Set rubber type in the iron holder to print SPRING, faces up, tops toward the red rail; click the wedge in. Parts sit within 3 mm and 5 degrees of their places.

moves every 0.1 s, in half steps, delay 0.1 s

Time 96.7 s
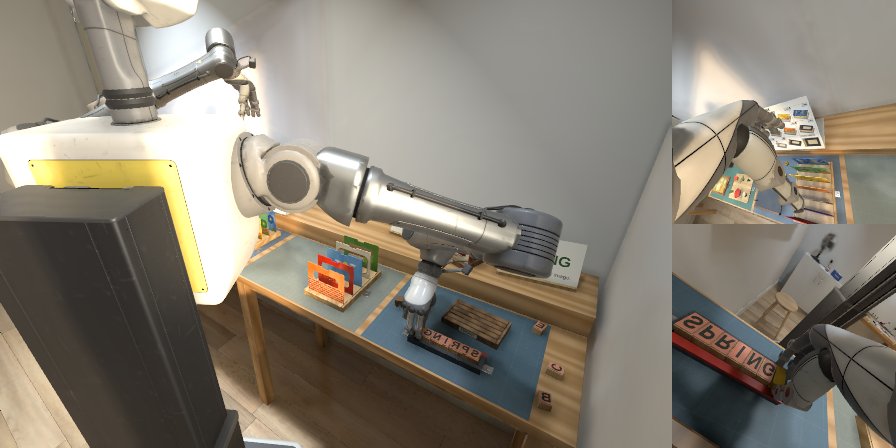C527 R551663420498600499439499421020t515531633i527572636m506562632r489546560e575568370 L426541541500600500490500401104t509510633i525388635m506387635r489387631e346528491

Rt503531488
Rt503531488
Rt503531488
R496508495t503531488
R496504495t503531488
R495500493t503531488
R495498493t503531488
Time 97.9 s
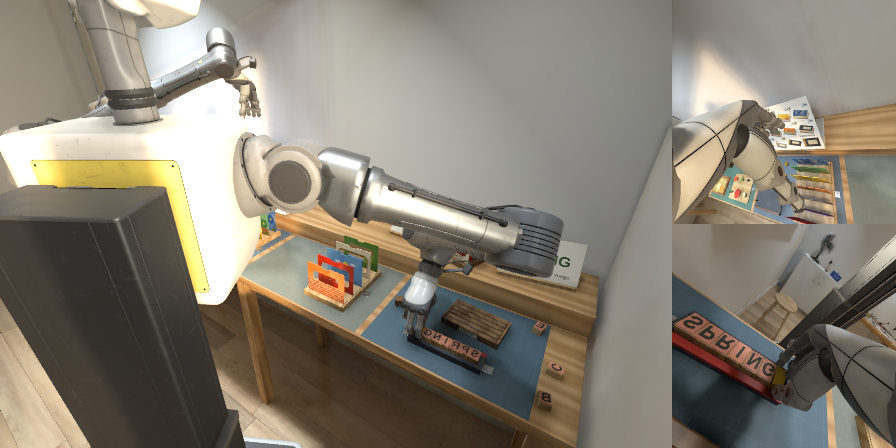C527 R551662420498600499439498421020t515530634i527572636m505562632r489546560e575568370 L427541541500600500490500401104t509510633i525388635m506387635r489387631e346528491

Rt503532488
Rt502524492i497486496m500495497
R496496495t501509498i499495499m500498499
R496498495t500499500i500501500m500501500
hold
Ri500501500m500502500
Rt500501500i500501500
Rt500499500i500503500m500505501
R499496496t499496500i500506500m501512502r500499503
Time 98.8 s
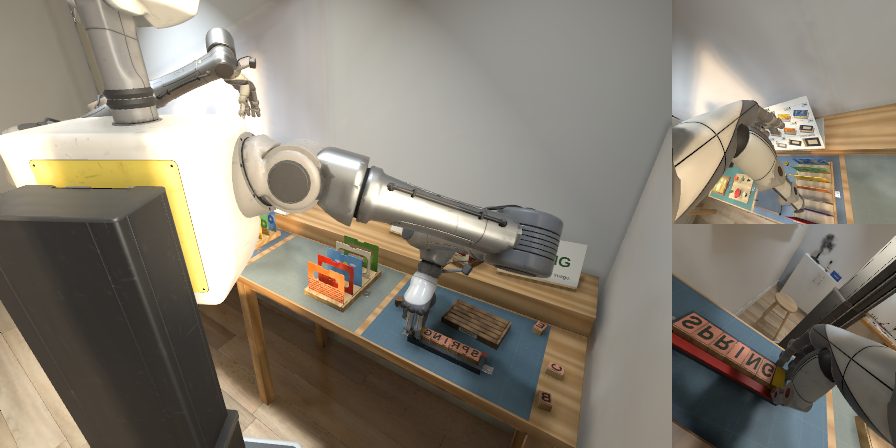C527 R551663420498600499439498421025t515527634i527574636m505562632r489546560e575568370 L426541541500600500490500401104t509510633i525388635m506387635r489387631e346528491

R499494496t499492500i499508500m501520503r500498506
R498490494t498490499i499509499m502524502r500497507
R495480493t498490500i499509499m501517501r500499506
R491456488501500497500t499495500m501506500r500500505
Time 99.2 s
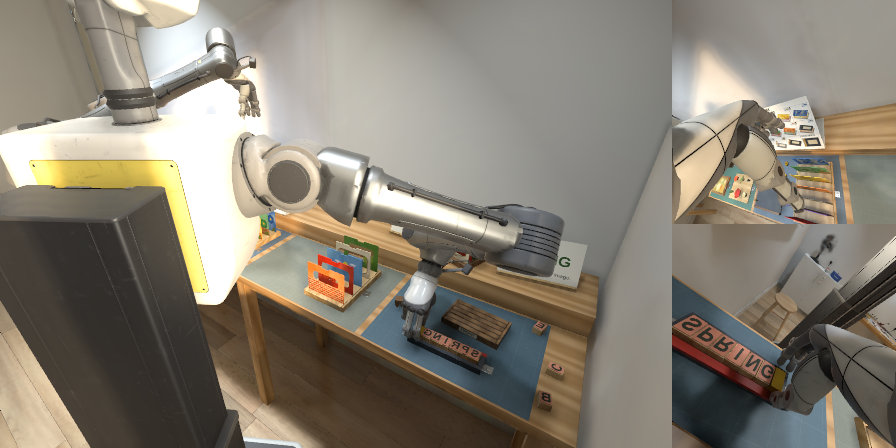C527 R551661419498600499439498421051t513518634i526583636m507586635r489543567e575566369 L426541541500600500490500401104t509510633i525388635m506387635r489387631e346528491

R486428482i500503500m500499500
R480402476r500500502
R478386472500500500500
R481394473500500500500
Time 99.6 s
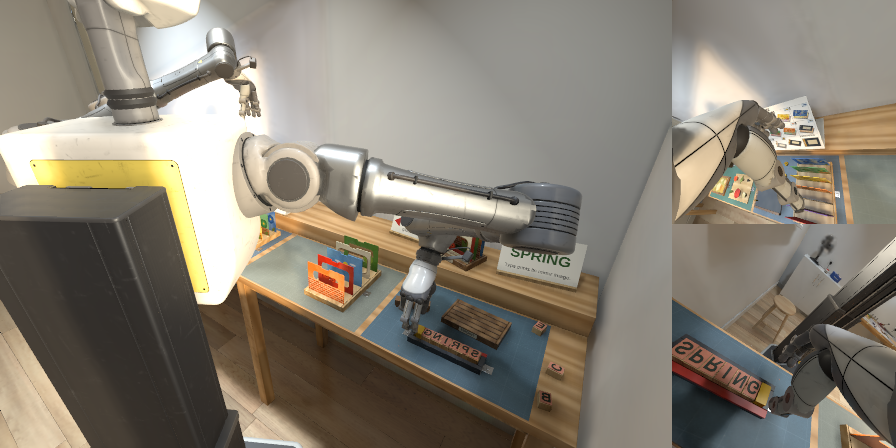C527 R548648416500600500439500421057t513514634i526588635m507588635r489544571e578553367 L427541541500600500490500401104t509510633i525388635m506387635r489387631e346528491

R482412477500500500500
R488444485
R493470492
R498488494
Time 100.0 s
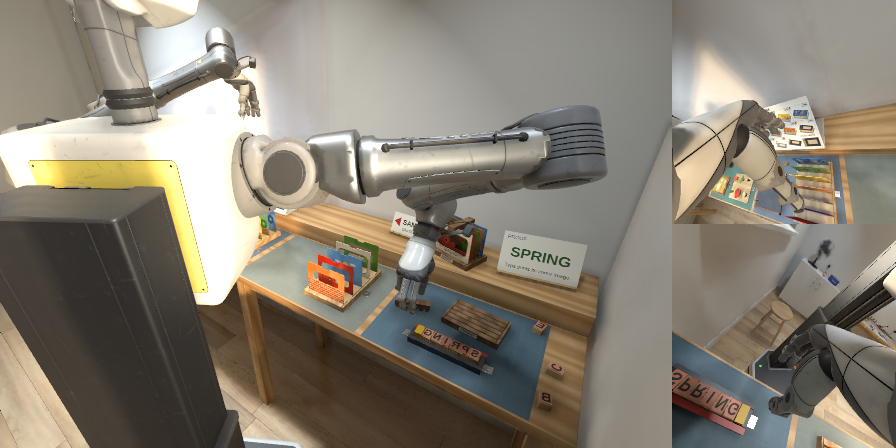C527 R545630412501600501439501421057t513514634i526588635m507587635r489544571e578528368 L426540541500600500490500401104t509510633i525388635m506387635r489387631e346528491

hold
hold
hold
hold
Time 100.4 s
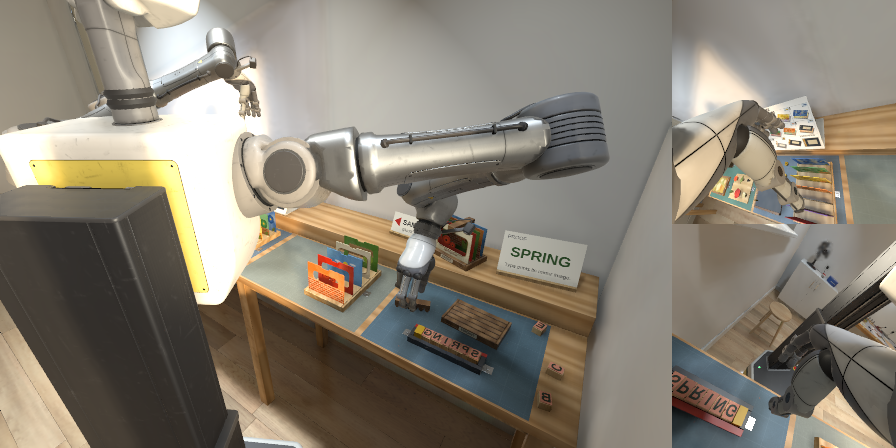C527 R545629411500600500439500421057t513514634i526588635m507587635r489544571e578525369 L427541541500600500490500401104t509510633i525388635m506387635r489387631e346528491

hold
hold
hold
hold
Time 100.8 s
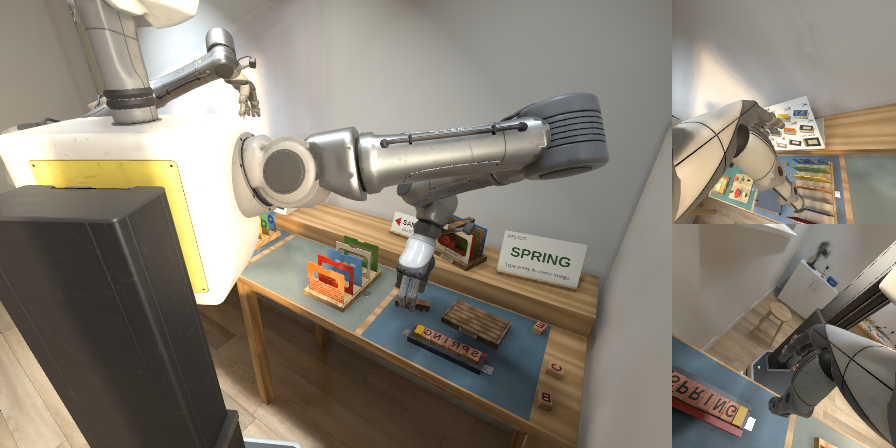C527 R545629411500600500439500421057t513514634i526588635m507587635r489544571e578526369 L426541541500600500490500401104t509510633i525388635m506387635r489387631e346528491

hold
hold
hold
hold
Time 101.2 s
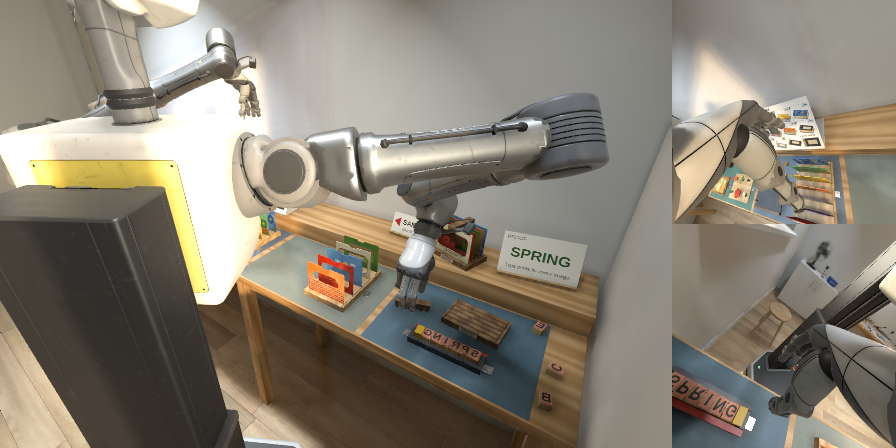C527 R545629411500600500439500421057t513514634i526588635m507587635r489544571e578526369 L426541541500600500490500401104t509510633i525388635m506387635r489387631e346528491

done
